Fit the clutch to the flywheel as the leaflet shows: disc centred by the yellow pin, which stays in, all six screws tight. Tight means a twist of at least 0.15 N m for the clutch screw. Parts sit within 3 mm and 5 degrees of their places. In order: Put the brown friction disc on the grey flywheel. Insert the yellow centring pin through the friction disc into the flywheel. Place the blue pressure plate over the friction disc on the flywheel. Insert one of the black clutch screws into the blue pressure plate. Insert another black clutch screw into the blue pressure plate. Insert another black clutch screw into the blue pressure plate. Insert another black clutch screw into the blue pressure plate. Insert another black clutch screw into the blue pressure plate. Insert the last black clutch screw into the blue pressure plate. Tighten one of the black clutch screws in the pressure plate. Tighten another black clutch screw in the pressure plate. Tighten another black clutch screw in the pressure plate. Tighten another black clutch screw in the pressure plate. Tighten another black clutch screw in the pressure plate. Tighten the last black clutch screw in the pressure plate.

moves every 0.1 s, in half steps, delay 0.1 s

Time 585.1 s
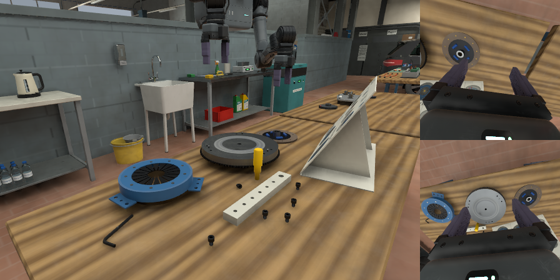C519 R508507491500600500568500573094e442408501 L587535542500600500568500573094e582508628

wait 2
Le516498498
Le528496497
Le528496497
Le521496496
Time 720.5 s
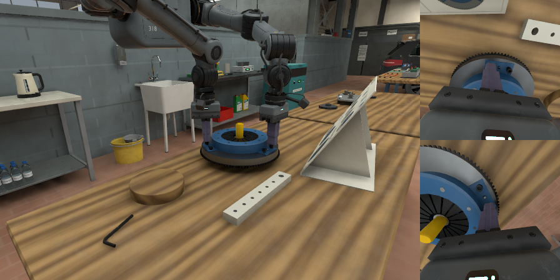C519 R498570451500600500401500486000e454460408 L552570438500600500438500422000e546475506

R500500500501382498500 L500502500502384501500
R500500500501384498500e504486502 L500500500500384500500
R500500500500384500500e498506499 L498500499500384500500
R500502500500384500500 L500502500501384498500
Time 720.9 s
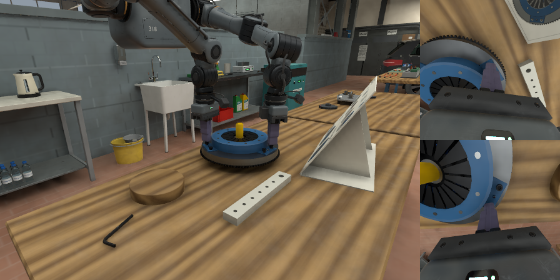C519 R498570451500600500449500414000e456455409 L552570438499600500522500402000e545479507

R500500500500382500500e500500500 L500502500500382500500
R501498498500382500500e500500500 L500500500500384500500
R500502500500384500500e498508499 L502500501500384500500
R502500501500384500500 L498500499500384500500
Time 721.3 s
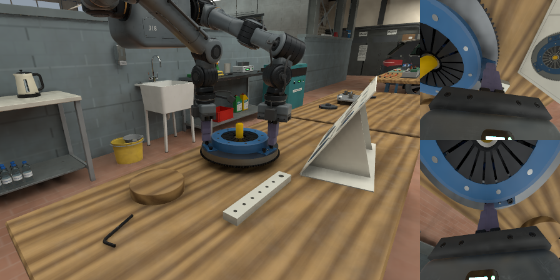C519 R498570451500600500535500406000e456455410 L552570438500600500590500456000e544482508

R502500501500384500500e502498501 L497500501500384500500
R503498499500384500500e500500500 L498500499500384500500
R498502499500384500500e498506499 L497502501500384500500
R502504501500384500500 L497504501500384500500
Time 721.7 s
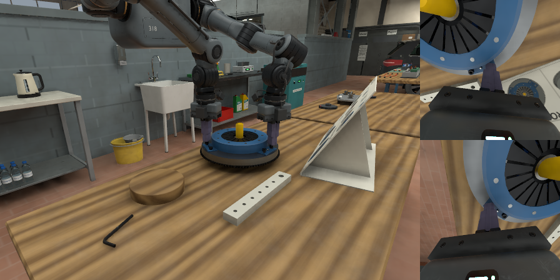C519 R498570451500600500595500468000e457455410 L552570438500600500591500542000e543485509

R500506500500400500500 L502506501500400500500
R503508499500482500500 L500508500500482500500
R500508500500570500500 L498508499500570500500
R499508502500610500500 L498508499500610500500
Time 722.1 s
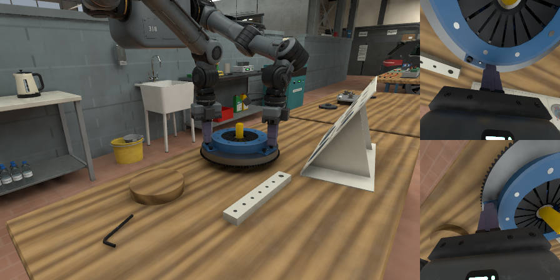C519 R498571451500600500597500524000e458454411 L552571439500600500554500584000e542488509

R499508502500618500500 L498508499500618500500
R499508502500618500500 L497508501500620500500e506484496
R499508502501618498500 L497508501500620500500
R499508502501620498500 L497508501500620500500
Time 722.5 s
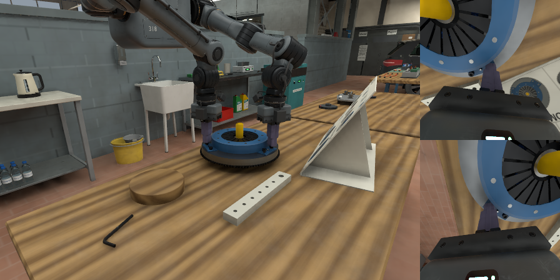C519 R498571451499600499582500443000e454461409 L552571438500600500599500515000e543485508

R499508502500620500500 L499508502500618500500
R501508503500618500500e489530500 L499508502500618500500
R501508503501618498500e492516499 L499508502500618500500
R501508503501620498500 L501508503500620500500
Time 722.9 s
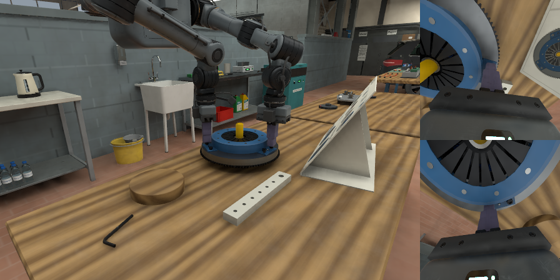C519 R498571450499600500508500400000e450468407 L552571438500600500574500433000e544481507

R501508503500620500500 L501508503500620500500
R501508503500618500500 L502508501500618500500
R501508503501618498500 L502508501500620500500
R502508501501620498500e493516501 L502508501498620499500
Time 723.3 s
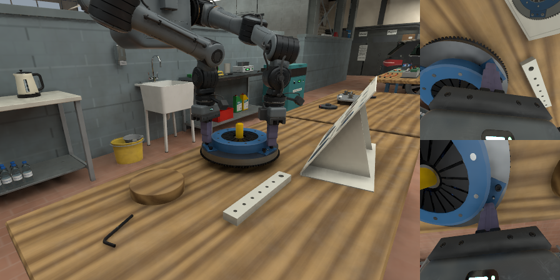C519 R498571451499600500435500424000e448473407 L552571438500600500505500400000e544478506

R502508501500620500500e502500501 L502508501498620499500
R502508501500618500500e499508502 L503508499500618500500
R502508501501618498500e499506502 L503508499500618500500
R502508501501620498500e497506501 L503508499498620499500
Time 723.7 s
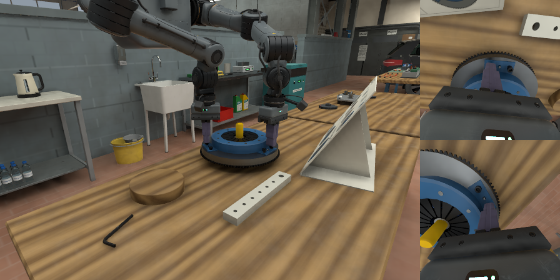C519 R498571451500600500400500502000e447474407 L551571439500600500426500433000e545474505

R502508501500620500500e504500502 L502508501498620499500
R503508499500620500500e503506503 L502508501498620499500
R503508499500618500500e500502500 L503508499500620500500
R503508499500618500500e498502499 L503508499500618500500
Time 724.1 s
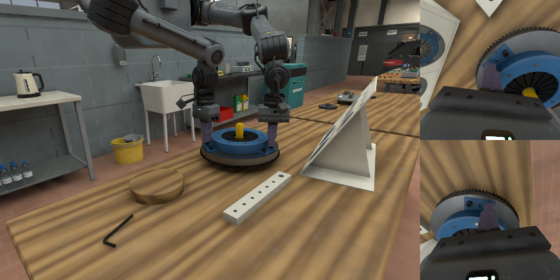C519 R498571451500600500448500586000e447474407 L551571439500600500404500527000e546469504

R503508499498620499500e497516503 L503508499498618499500
R501506498498620499500e488524502 L503506499498620499500
R501504498501612498500 L503504499500612500500
R501502498501570498500 L503502499500570500500
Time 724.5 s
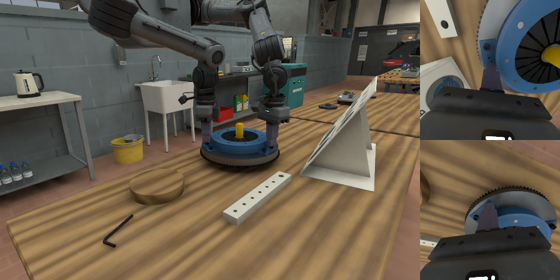C519 R498571451500600499534501594000e446476408 L552571439500600500460500592000e545463502

hold
L501502498498506499500
R500502500500502500500
hold
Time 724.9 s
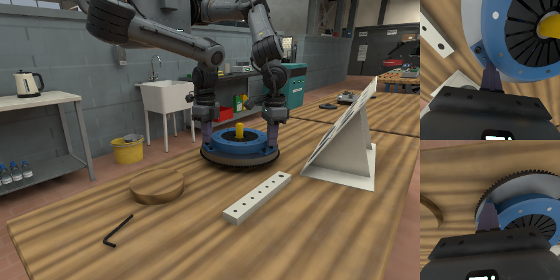C519 R498571451500600500561500580000e445478408 L552571439500600500490500599000e544460502

hold
R497498501500450500500e515464495 L503498499500450500500
R497494501500400500500 L503494499500400500500
R501494498500384500500e518462499 L503494499500386500500
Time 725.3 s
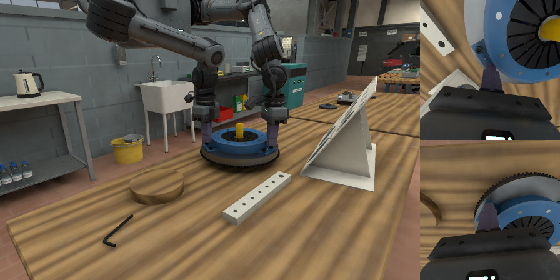C519 R498571451500600500548500588000e446475407 L552571438500600500475500597000e545461502

R498498499500384500500 L502498501500384500500
R500500500500384500500e514472502 L500500500500384500500
R500500500500384500500 L500502500500384500500
R500500500500384500500 L500502500500384500500
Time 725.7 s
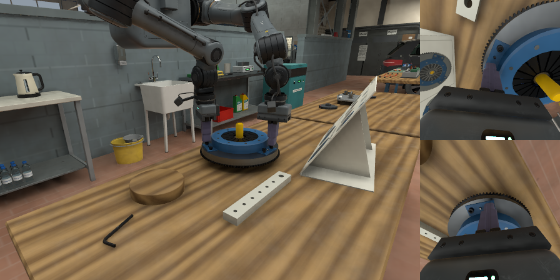C519 R498571451500600500463500593000e449468407 L552570438500600500409500542000e546467504

R498500499500384500500 L500500500500384500500
R500500500500384500500 L500500500500384500500
R500500500500382500500 L500502500500384500500
R499500502500384500500 L500502500500384500500
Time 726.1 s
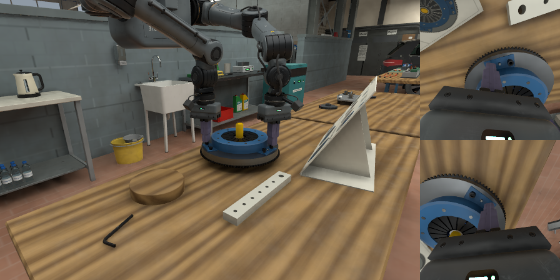C519 R498570451500600500404500530000e452463407 L552570438500600500410500456000e546473505

R500500500500384500500e518470508 L499500502500384500500
R500500500500384500500 L499500502500384500500
R502500501500384500500 L500500500500384500500
R500500500500384500500e506488502 L500502500500384500500
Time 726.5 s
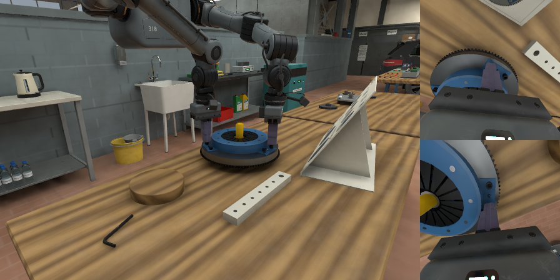C519 R498570451500600500417500444000e456457409 L552570438500600500478500403000e546477507

R500500500502382501500e500500500 L500500500500384500500
R500500500502382501500e498502499 L500500500500384500500
R503500499501384498500e500498500 L501500498500384500500
R501500498501384498500e498502499 L500502500500384500500
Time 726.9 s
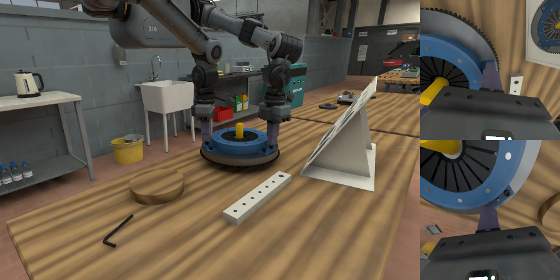C519 R498570451499600500492500400000e456456410 L552570438500600500562500421000e545481508

R498500499500384500500 L498502499500384500500
R500500500500384500500e500502500 L499500502500384500500
R502500501500384500500 L499500502500384500500
R500502500500384500500e500502500 L497500501500384500500
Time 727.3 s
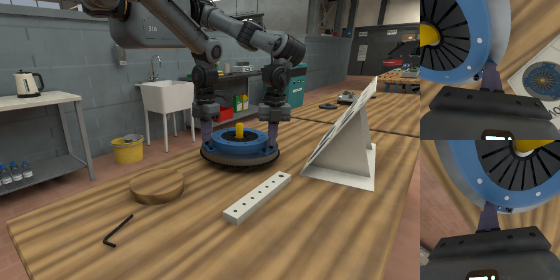C519 R498570451500600500572500431000e457455410 L552570438500600500600500499000e543484508

R503500499500382500500 L498500499500384500500
R501504498500384500500 L500504500500384500500
R502506501500400500500 L500506500500400500500
R499508502500482500500 L500508500500482500500
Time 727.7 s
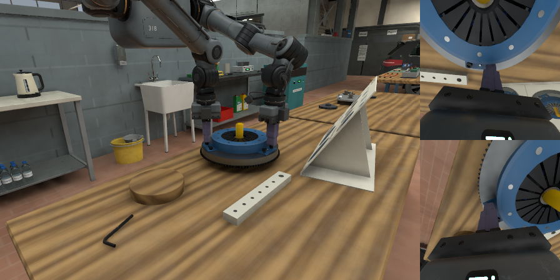C519 R498571451500600500600500501000e459453411 L552571439500600500572500569000e542487509

R500508500500570500500 L500510500500570500500
R498508499500610500500 L500508500500610500500
R498508499500618500500 L500508500500618500500
R497508501500618500500 L500508500500618500500
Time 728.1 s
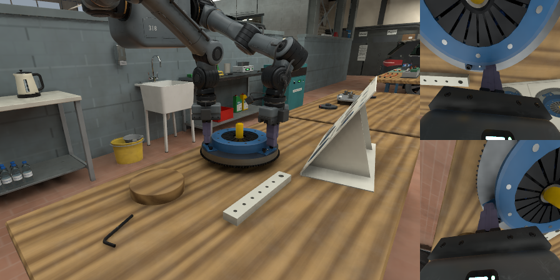C519 R498571451500600500599500485000e457456410 L552571439500600500583500556000e542486508

R497508501500618500500 L500508500500618500500
R497508501500620500500 L500508500500618500500
R499508502500620500500 L500508500498618499500
R498508504500620500500 L500508500498618499500
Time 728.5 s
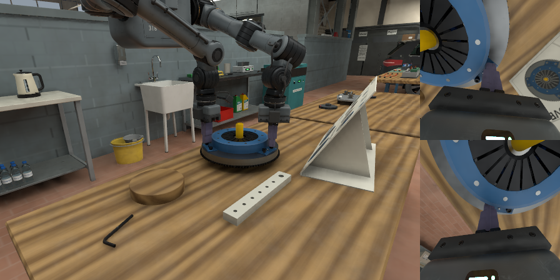C519 R498571450500600500550500414000e453464408 L552571439500600501596500471000e543483507

R498508504501618498500e488522497 L500508500500620500500
R498508504501618498500e492516499 L500508500500620500500e503480493
R500508504502620501500e489526500 L500508500500618500500
R501508503502620501500e485534500 L500508500498618499500
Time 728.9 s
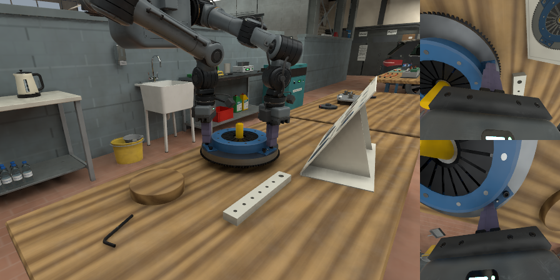C519 R498571450500600500464500407000e450468407 L552571439500600500537500407000e544480507

R501508503501618498500e485532500 L500508500498618499500
R503508503501618498500e487528501 L502508501500618500500
R503508503501620498500e490524502 L502508501500618500500
R503508503500620500500e499508502 L502508501498620499500
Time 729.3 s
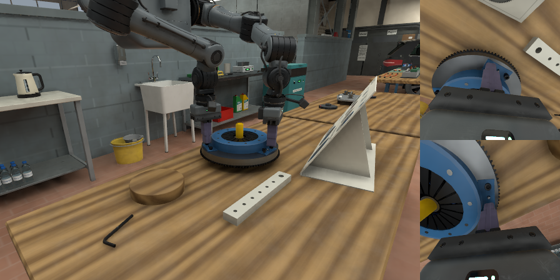C519 R498572450500600500409500459000e447474407 L552571439500600500462500408000e545476506

R501508503500618500500e497508501 L501508498498620499500
R501508503501618498500e500500500 L501508498500618500500
R502508501501620498500e498502499 L501508498500618500500
R502508501500618500500e504502502 L501508498498620499500
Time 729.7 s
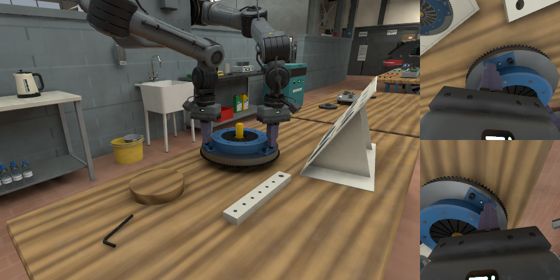C519 R498572451500600500416500555000e447474407 L552572439500600501402500483000e545471505

R502508501500618500500e501508503 L500508500497620501500
R502508501501620498500e501504503 L499508502500618500500
R502508501501620498500e501504503 L499508502500618500500
R502506501500618500500e495516502 L501506503500618500500
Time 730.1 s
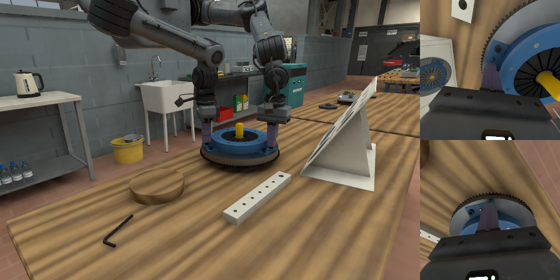C519 R498572451500600500490500600000e447474407 L552572438500600500425500566000e545465503

R503504499500610500500 L501504503500610500500
R503502499501570498500 L501502503500570500500
hold
R503502499498506499500
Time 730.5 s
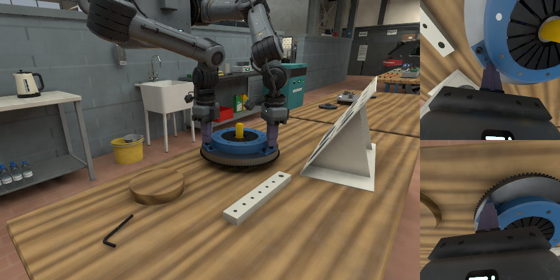C519 R498572451500600500559500581000e445478407 L551572438500600500488500599000e544460502

L504502502501502498500
R500502500500500500500
hold
R500502500500492500500 L502502501500490500500
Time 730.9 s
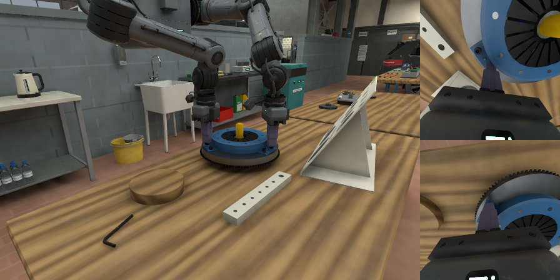C519 R498572451500600500561500579000e445478408 L552572438500600500491500600000e544460501

R500498500500450500500e505484498 L500498500500450500500
R497494501500406500500 L501494498500406500500e509530510
R498494499500388500500 L503494499500388500500
R498498499500384500500e510474498 L502498501500384500500
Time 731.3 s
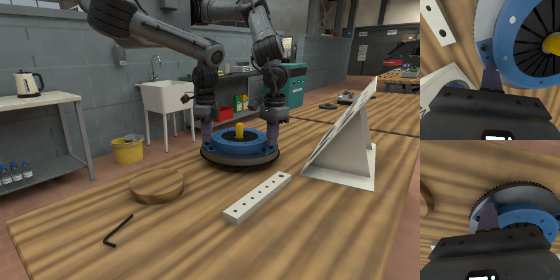C519 R498571451500600500528500596000e446475407 L552571438500600500455500589000e545463503

R500500500500384500500 L500500500500384500500
R500500500500384500500 L500502500500384500500
R500500500500384500500e514472502 L500502500500384500500
R500500500500382500500 L500500500500384500500
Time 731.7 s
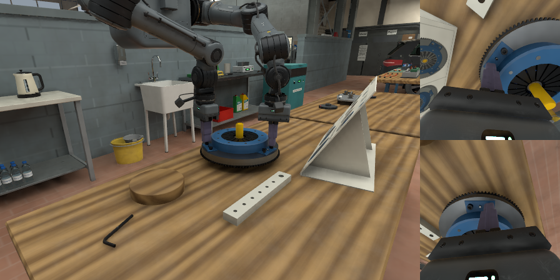C519 R498571451500600500453500588000e449470407 L552571438500600500405500532000e546469505

R500500500500382500500 L500500500500384500500
R500500500500384500500e516472504 L500500500500384500500
R500500500500384500500 L499502502500384500500
R500500500500384500500e518470508 L500500500500384500500
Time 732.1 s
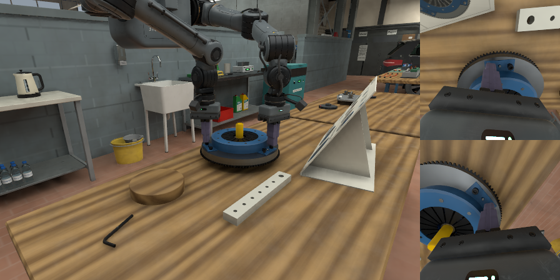C519 R498571451500600500400500507000e452463407 L552571438500600500422500437000e546474506

R500500500500384500500 L500500500502384501500
R500500500500384500500e521466511 L500502500502384501500
R500500500500384500500e512484507 L500502500500384500500
R500500500500384500500 L500500500500384500500
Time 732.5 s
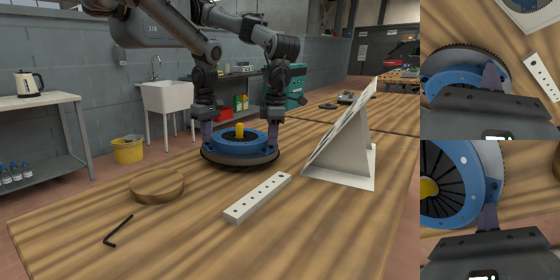C519 R498571451500600500432500427000e456456409 L552571438500600500500500400000e544479507

R500502500502384501500e498506499 L500500500500384500500
R500500500500384500500 L498502499500384500500
R498500499500384500500e500500500 L500500500500384500500
R500498500500382500500e500500500 L500500500500384500500
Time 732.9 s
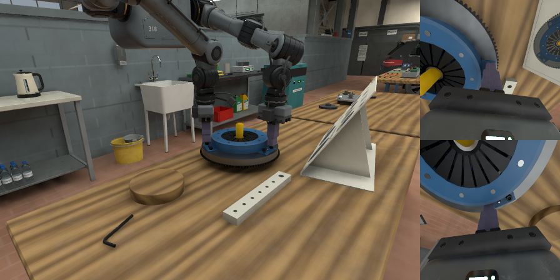C519 R498571451500600500513500401000e457455410 L552571438500600500578500437000e544482508

R500502500500384500500e500502500 L500500500500384500500
R502500501500384500500e502500501 L497500501500384500500
R502500501500384500500e502498501 L499500502500384500500
R503500499500384500500 L499500502500384500500
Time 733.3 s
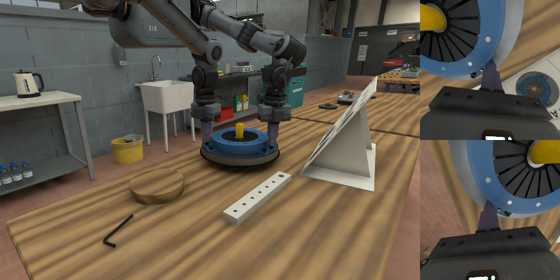C519 R498571451500600500585500448000e457456410 L552571438500600500598500521000e543485509

R501504498500384500500 L498504499500384500500
R500506500500398500500 L500508500500400500500
R500508500500482500500 L500510500500482500500
R500508500502570501500 L500508500500570500500
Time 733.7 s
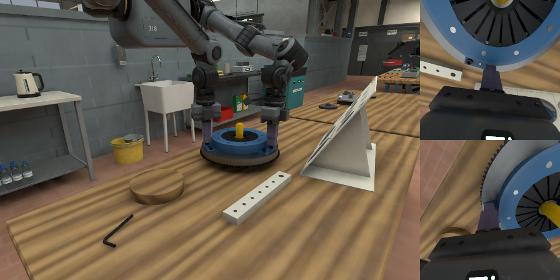C519 R498571451500600499596500530000e460452412 L552572439500600500550500587000e542488509

R500508500500610500500 L500508500500610500500
R500508500500618500500 L500508500500618500500
R500508500500620500500 L500508500500620500500
R499508502500620500500 L500508500500620500500
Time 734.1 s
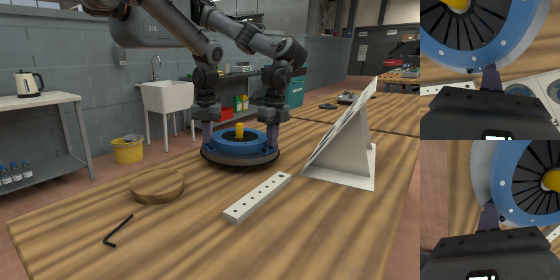C519 R498572451499600500593500463000e456458410 L552572438500600500593500537000e542486509

R499508502500618500500 L500508500500618500500
R499508502500618500500 L500508500498618499500e508484497
R499508502500620500500 L502508501498620499500
R501508503500620500500e486526496 L502508501498620499500
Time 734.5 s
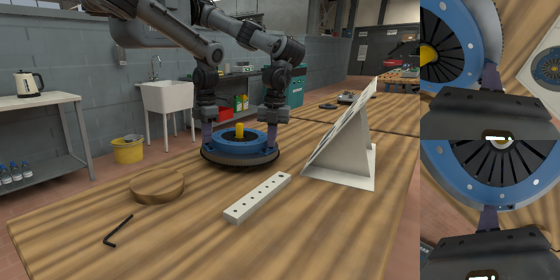C519 R498572451499600500530500405000e452465408 L552572438499600500587501451000e543483507

R501508503500618500500e492518499 L502508501499618497500
R501508503500618500500e490518498 L502508501499618497500
R502508501500620500500 L502508501500618500500
R502508501500620500500 L502508501500620500500
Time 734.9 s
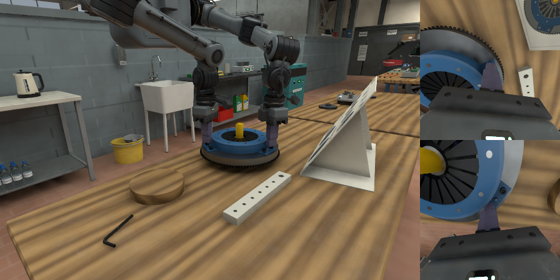C519 R498572451500600500445500417000e450469407 L552572439500600500516500401000e545479507

R502508501501618498500 L502508501498620499500
R502508501501618498500e487526501 L502508501498620499500
R502508501500620500500e499508502 L503508499500618500500
R499508502500620500500e499508502 L503508499500618500500
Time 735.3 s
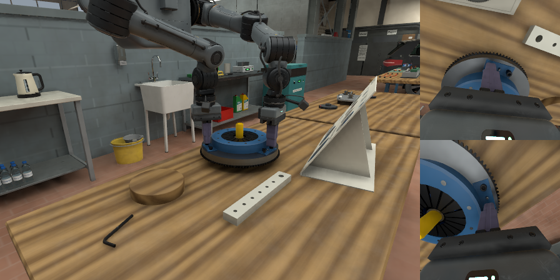C519 R498572451500600500400500491000e446475407 L552572439500600500433500426000e545475506

R501508503500618500500e501506503 L503508499498620499500
R501508503500618500500e501506503 L502508501498620499500
R501508503501620498500e499506502 L502508501498618499500
R501508503501620498500e500502500 L500508500500618500500
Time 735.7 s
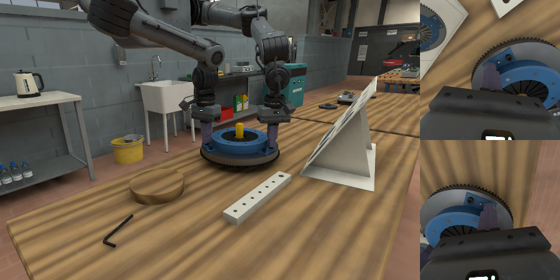C519 R498572451500600500430500572000e447475407 L552572439500600500400500505000e545470505

R502508501500618500500e499508502 L500508500500620500500
R502508501500618500500e502502501 L501508498498620499500
R502506501501618498500e497506501 L501506498498618499500
R502504501501612498500 L503504499500610500500
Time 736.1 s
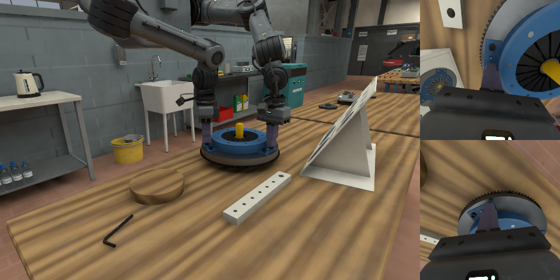C519 R498572451500600499512501599000e447475407 L552572439500600500441500581000e545464503

R502502501501570498500 L502502501500570500500
R502502501500526500500 L502502501498526499500
hold
hold
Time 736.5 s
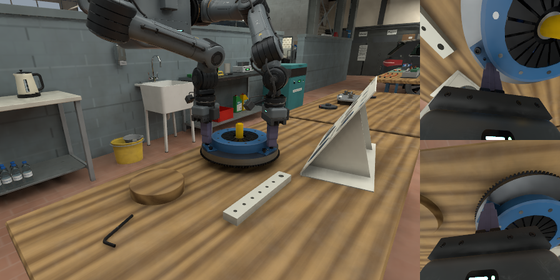C519 R498572451500600500560500580000e446477408 L552572439500600500489500599000e544460502

R500498500501452498500e503484497 L503498499500454500500
R500494500501404498500 L503494499500406500500
R500494500500390500500 L503494499500390500500
R499498502500390500500e512474498 L502498501502388501500
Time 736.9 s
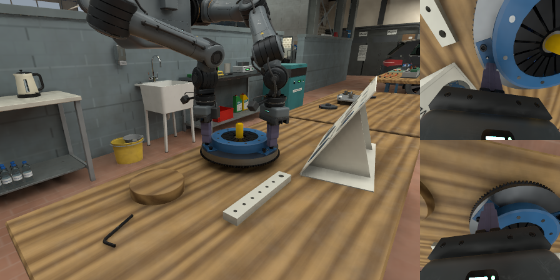C519 R498571451500600500529500596000e446475407 L552571438500600500456500590000e545462503

R500500500500388500500 L500500500502388501500
R499500497500388500500 L498502499500390500500
R500500500500388500500e513474501 L500502500500388500500
R499500502500388500500 L502500501500388500500
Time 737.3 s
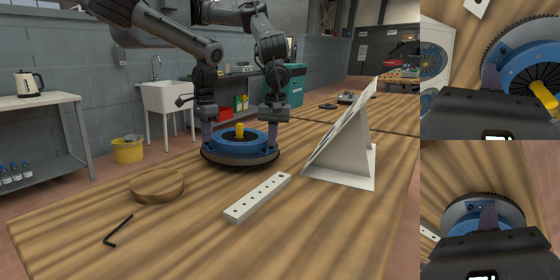C519 R498571451500600500447500585000e449469407 L552571438500600500404500526000e545468504

R500500500500388500500 L500500500501390498500
R500500500500390500500e516472504 L498502499500390500500
R500502500500390500500 L498500499500388500500
R502500501500388500500e518472508 L501500503500388500500
